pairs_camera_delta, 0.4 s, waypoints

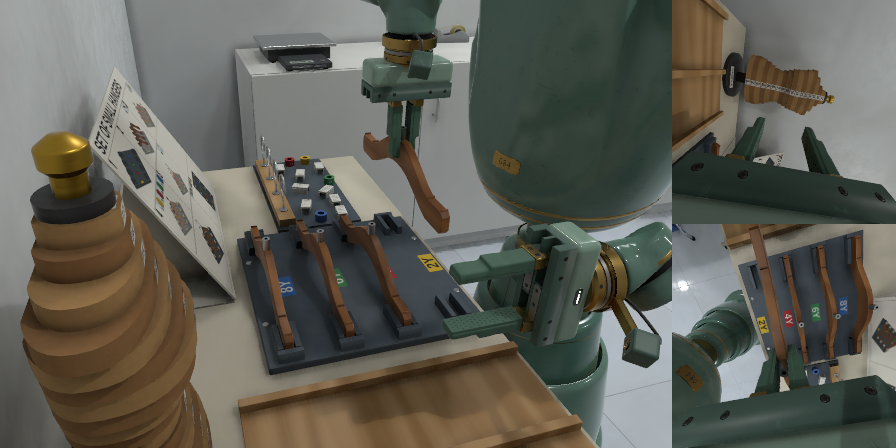R 93 -109 748, -1 87 49, -96 13 -24, 11. L 116 71 487, -96 13 -24, 0 -87 -49, 52. Base. Camera 487, 0 -87 -49

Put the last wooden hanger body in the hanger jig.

R: position x=+34 y=+51 z=+40 rotation rx=-0.1 ry=-0.2 rz=-0.7 grip=-11 | L: position x=+0 y=+1 z=+0 rotation rx=-0.1 ry=-0.1 rz=-0.1 | base forward=+0 left=+0 turn_left=+0.0
